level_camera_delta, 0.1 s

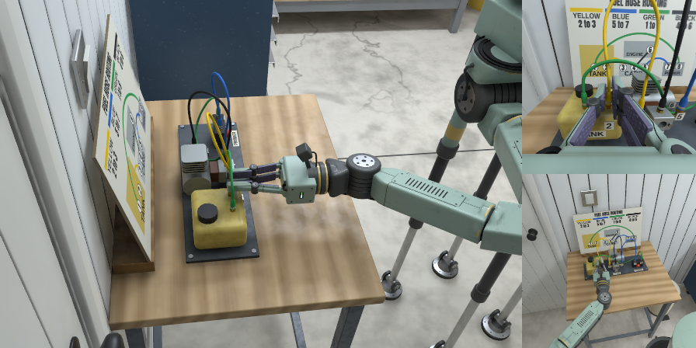R -8 742 721, -100 3 -10, -10 0 100, 9. Base. Camera 845, 4 70 71, 100 -5 0

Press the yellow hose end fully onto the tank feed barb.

R501501500500500500491 B500500500
